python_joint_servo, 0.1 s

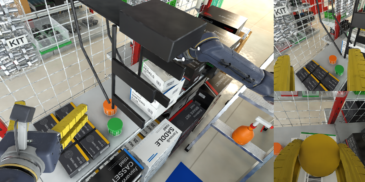R joints 39 25 -41 100 40 -92 -110, 742 -189 336, 75 0 -67, 0 -100 0, 68. L joints 28 77 -44 125 34 -19 -130, 579 333 470, 81 -50 -30, -53 -85 -1, 110. Camera 280 334 836, 51 -42 -75, -55 -83 9
right.servo_j([0.687, 0.430, -0.710, 1.745, 0.697, -1.607, -1.928])
right.gripper.move(0.068)
left.servo_j([0.494, 1.345, -0.775, 2.179, 0.586, -0.334, -2.276])
left.gripper.move(0.110)

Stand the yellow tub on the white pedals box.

right.servo_j([0.681, 0.433, -0.715, 1.736, 0.684, -1.586, -1.932])
right.gripper.move(0.058)
